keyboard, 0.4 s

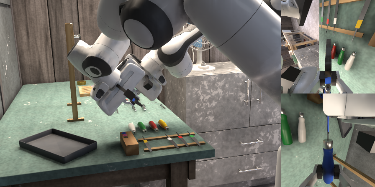R -57 287 1189, -66 71 -24, -66 -71 -26, 21. L -34 290 1092, 66 70 27, -66 71 -25, 11. Camera 424, -1 24 97, 100 3 0

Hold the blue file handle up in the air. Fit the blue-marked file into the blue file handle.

R> x21 L> d5 s12 x11
